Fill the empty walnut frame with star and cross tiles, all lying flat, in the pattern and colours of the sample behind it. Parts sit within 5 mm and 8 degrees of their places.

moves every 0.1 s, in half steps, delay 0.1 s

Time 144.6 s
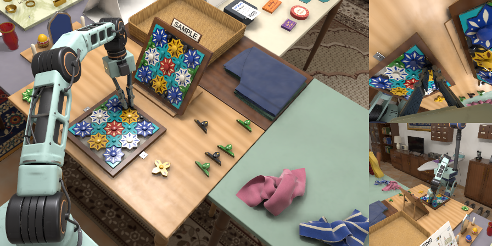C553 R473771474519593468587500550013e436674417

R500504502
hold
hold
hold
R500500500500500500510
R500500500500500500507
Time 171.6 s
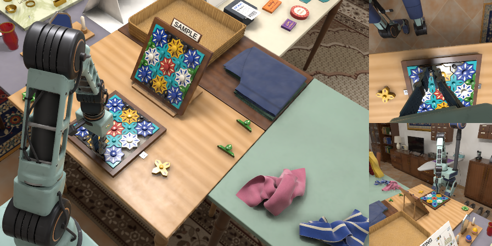C553 R454770422500600500414500551013e452623379

R500514500
R500510500
R500506500
hold
hold
R500500500500500500510
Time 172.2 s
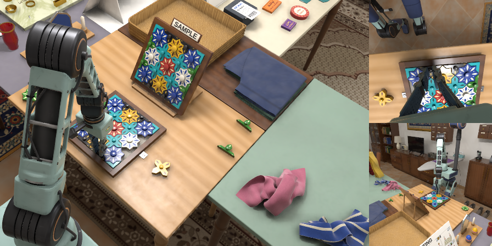C553 R454773422500600500414500551013e452625382

R500500500500500500507
hold
hold
hold
hold
R500490500e507494490
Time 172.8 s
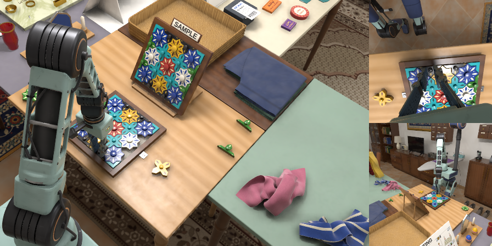C553 R454773422500600500414500551020e452625382

R502476502
R514464505
R531458510502500498508
R557460518506502498500
R578470525508502495500
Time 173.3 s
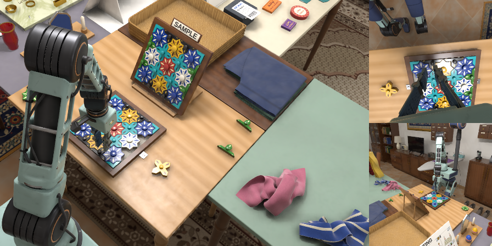C553 R458764424501600502414500551024e454621376

R592486528508502495500
R596496532508502495500
R596500532508502494500
R598500532508502494500
R596500532510502493500
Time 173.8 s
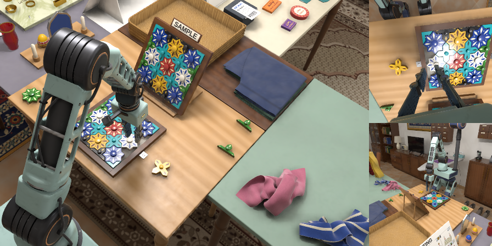C553 R484762432505599509415500552028e463622374

R596500530510502493500
R596500530510502493500
R598500532510502493500
R596502532510502493500
R596500532510502493500
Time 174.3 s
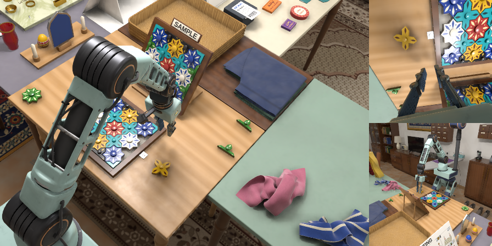C553 R511762440510598516416500554028e474628375

R598500532510502493500
R598500532510502493500
R594500532508502494500
R596500532508502494500
R596500532510502493500
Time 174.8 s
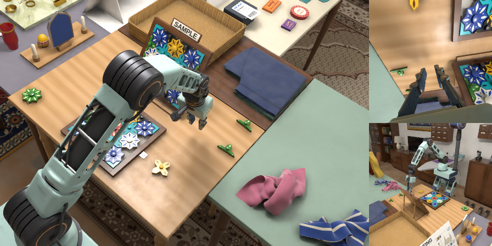C553 R537762449515596523417500555028e487637377

R598500530510502493500
R598502532510502493500
R596506532510502493500
R594512532510502493500
R594514530510502493500
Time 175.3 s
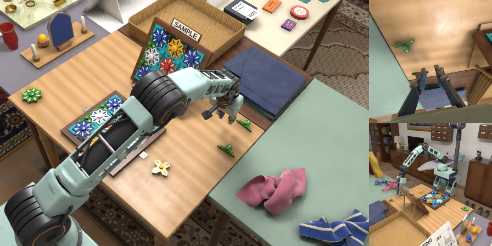C553 R564763457521593530418500557028e500650378

R582516527510500493500
R568516524508500494500
R547512519506502496500
R529508510
R512504505504500498500
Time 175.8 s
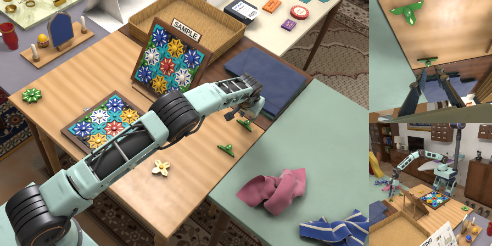C553 R582767463524591535418500557028e509668380

R504502504502500498500
hold
hold
hold
R500508500
R500516500
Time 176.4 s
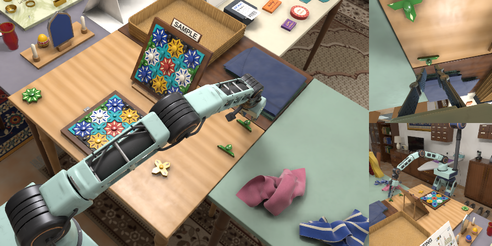C553 R584767463525590536418500557028e509669381

R500524502
R500526502
R498524502
R500518500
R500508500
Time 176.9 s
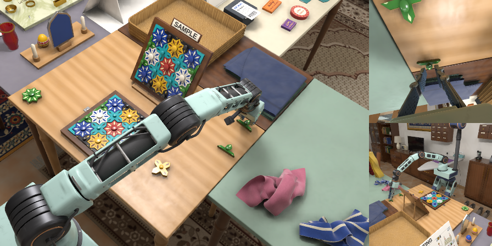C553 R583773463525590536418500557028e510673382

R500504500
R500502500
R500502500500500500480
hold
hold
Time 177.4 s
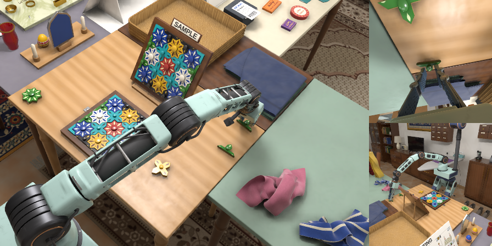C553 R584774464525590536418500558027e510674382

hold
hold
hold
R500500500500500500495
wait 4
R500486500
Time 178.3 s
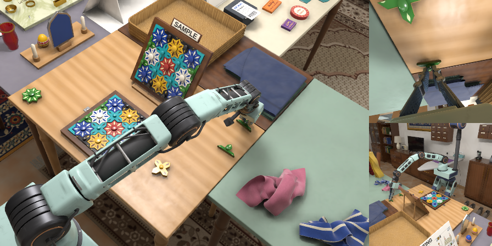C553 R584774464525590536418500558013e510674382

R496472498
R484454495500492500500
R467446490500482500500
R441452480500470500500
R416466473500458502500
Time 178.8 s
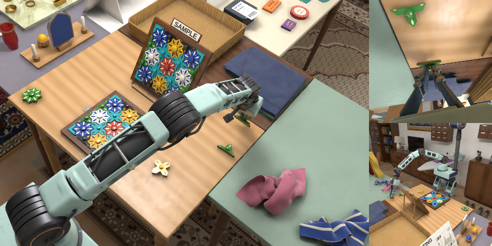C553 R578764462522590538413500550013e509665378

R402482470500450502500
R396494471498446502500
R392500471498444502500
R392500471500444502500e516484441
R396500471500446502500e517490447
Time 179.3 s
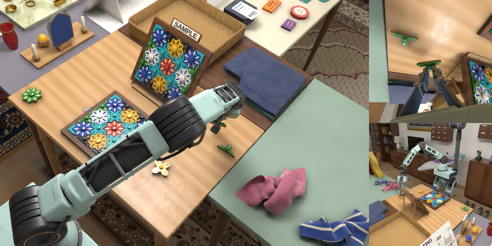C553 R551761454503590544400501505013e510651362

R396502471498446502500e513496457
R394502473498446502500e510498463
R396502473500446502500e508500471
R396502473500446502500
R394506473500446502500
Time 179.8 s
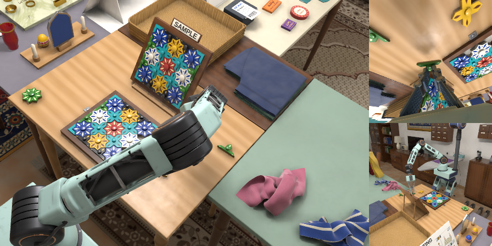C553 R519761446479590538413501451013e512648350

R394510473500446502500
R398512474498448502500
R410514478498454500500
R425514481500462500500
R447510485500474502500
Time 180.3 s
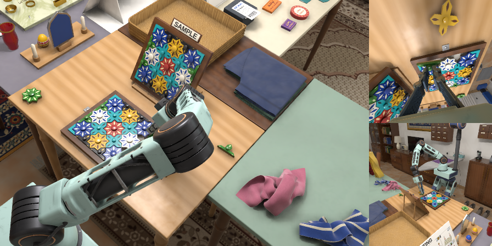C553 R495764440466590526440500420013e513649351

R467506492500484502500
R484504497
R494502500500498500500
R500500500
hold
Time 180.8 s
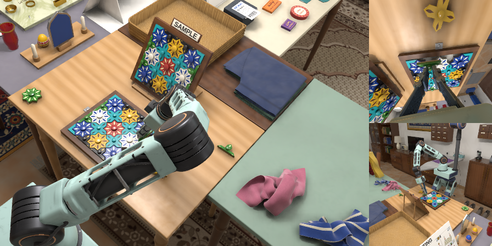C553 R489765438462590523449500414013e513650352

hold
R500502500
R498504500
R496508500
R494512500
R496516502
R500518502
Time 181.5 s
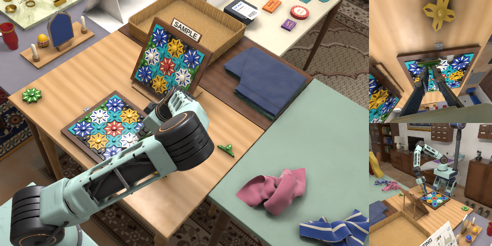C553 R488768438462590523449500414013e513651353

R502518500
R500518500
R500514500
R500510500
hold
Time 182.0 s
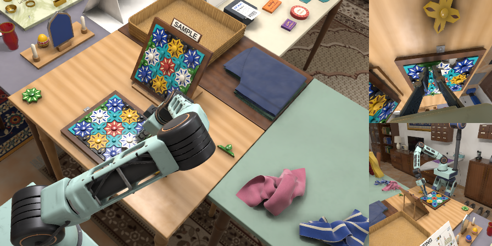C553 R488772439462590523449500414013e515654355

hold
R500500500500500500510
R500500500500500500507
hold
hold
hold
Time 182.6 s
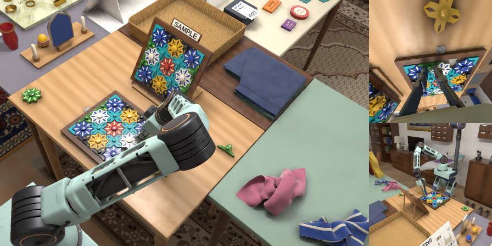C553 R488772439462590522449500414020e515654355

hold
R500490500
R502480500
R512468497498506498500
R530460496498516496508
R556464494495532492500
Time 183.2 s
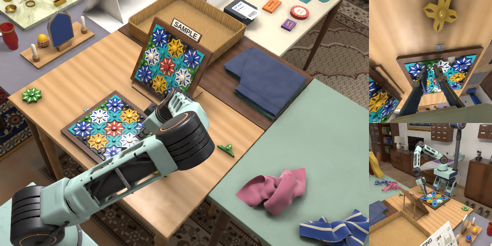C553 R489768439463590523447500415020e513651353

R578474495491544491500
R590486494487550489500
R592496494487552489500
R594498496487554491500
R598498496485554491500
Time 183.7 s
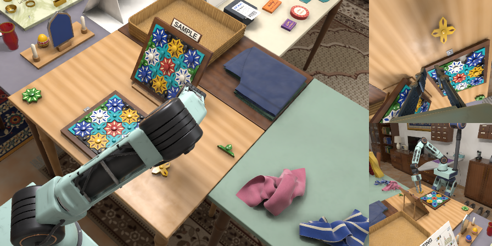C553 R510762437481595526418500443028e506640353

R596500496484554493500
R594500496484554493500
R596502496484554495500
R596506498484552497500
R598514498482552499500
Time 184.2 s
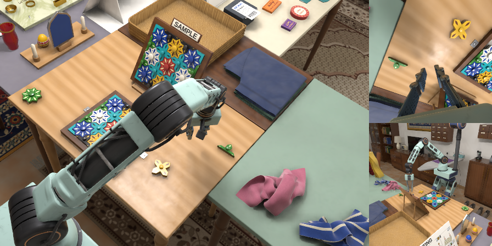C553 R536762435498599517400499491028e502641363

R594520498482552501500
R584520497486546501500
R572520495488538501500
R548516497492526501500
R530512500496516500500
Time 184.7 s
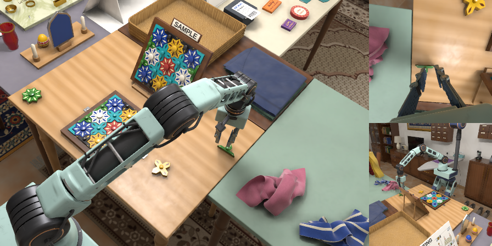C553 R560766434500600502406499535028e507657375

R514504501498508498500
R506502500
hold
hold
hold
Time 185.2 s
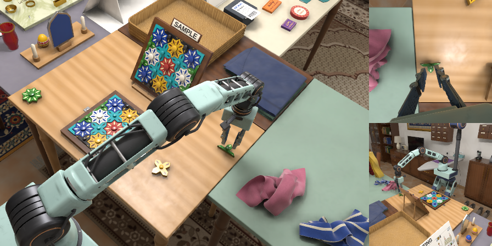C553 R564768434500600500410500543028e508662377

R500508500
R500516500
R500524500
R500526500
R500522500
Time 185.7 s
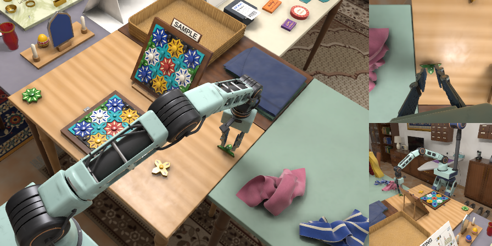C553 R564772434500600500409500542028e509663377

R500518500
R500510502
R500504500502500500480
R500500500
hold
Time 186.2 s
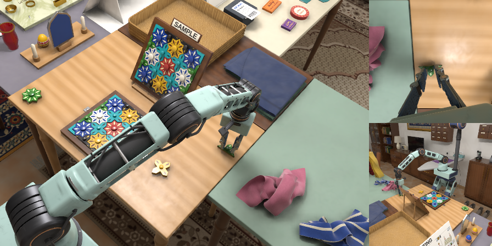C553 R564775434500600500409500542022e509665378

hold
hold
R500486500
R496470500498498500495
R484454497500492500500
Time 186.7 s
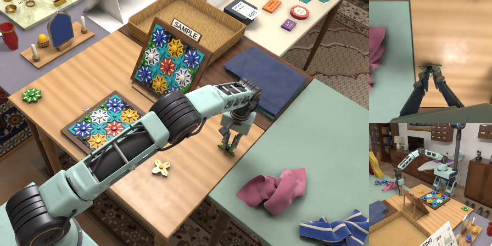C553 R564773434500600500409500542013e509664377

R466450496500484500500e487450479
R435452492500468500500
R407466488498454502500
R393482487498448502500
R391494487498446502500
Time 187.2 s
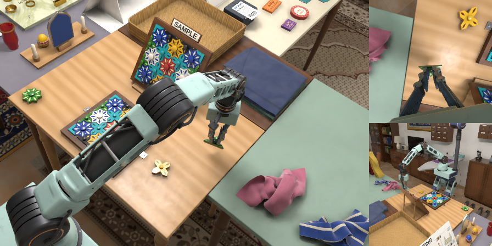C553 R548762432501600500401501516013e503649372

R387500485498444502500
R387500485500446502500
R387500485500446502500
R391500487498446500500
R389502487498444500500
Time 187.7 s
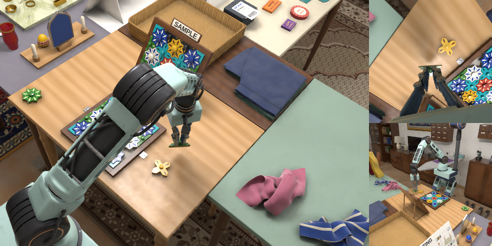C553 R517762428500600500407501464013e493635367

R389504487498444502500
R389510485500446502500
R393514487500448502500
R403514488500452502500
R419512489498460500500
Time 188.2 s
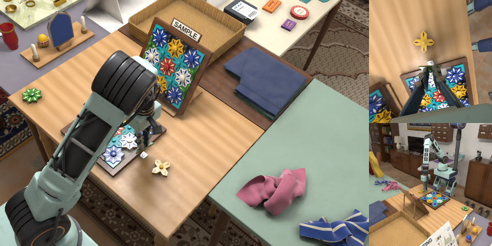C553 R487764425500600500437500422013e484628367

R445508493498474500500
R468506498500484502500
R486504499
hold
R498500500500500500500
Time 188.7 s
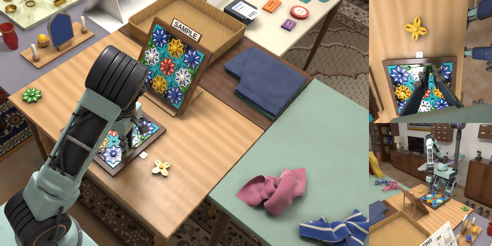C553 R476766424500600500452500412013e481627369

R500500500
hold
hold
hold
R500506500
R500512498
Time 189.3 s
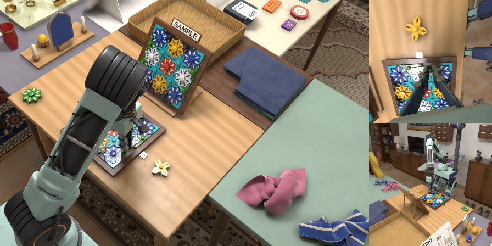C553 R476766424500600500452500412013e480627369

R500516500
R500518500
R500520500
R500520500
R500516500
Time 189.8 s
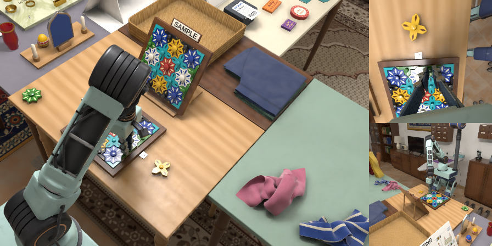C553 R476771424500600500452500412013e482630372

R500510500
R500504500
hold
hold
R500500500500500500510
R500500500500500500507
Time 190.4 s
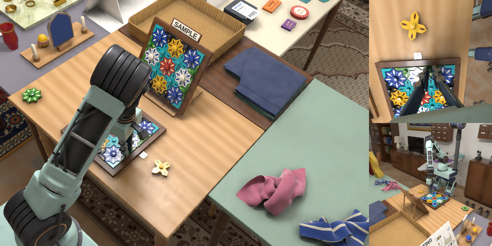C553 R476773424500600500452500412013e482631374

hold
hold
hold
hold
R500490500
R502476498
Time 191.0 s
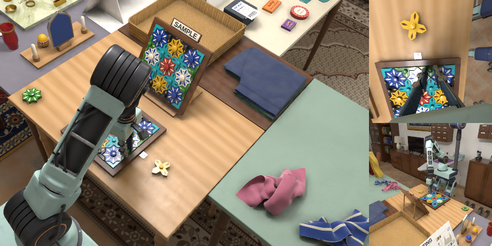C553 R476773424500600500452500412020e482631374

R506458496
R511444489500500500540
R530434474500500500540
R549426459500500500540e495464420
R561426450498500500540
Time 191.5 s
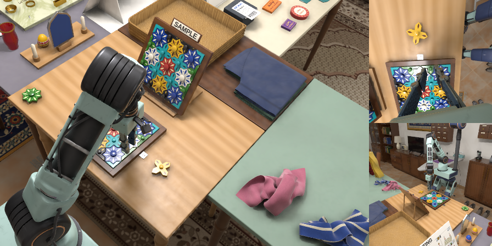C553 R480760421500600500452501412030e479624363

R565432448498500500540
R559442452498500502540
R549454459500500502540
R536472470500500500540
R519490483498500500539
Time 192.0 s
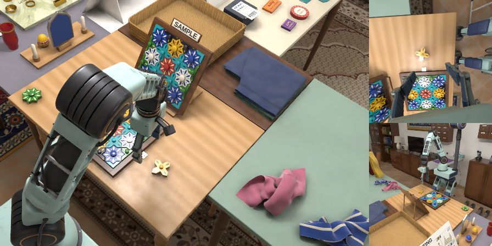C553 R495743408500600501452500412099e474616344

R510498493
hold
hold
hold
hold
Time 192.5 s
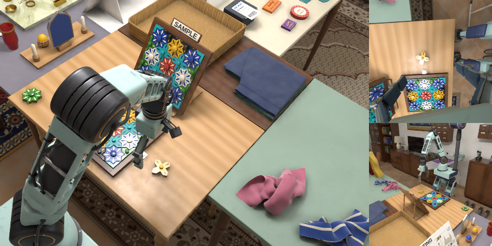C553 R498742406499600500452500412138e474615343

hold
hold
hold
hold
hold
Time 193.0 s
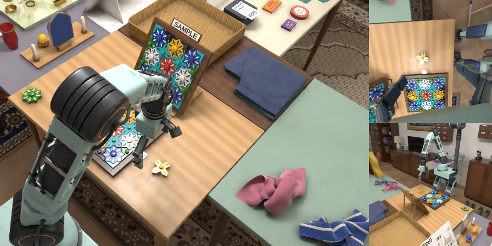C553 R498742406500600500452500412138e474615343

done
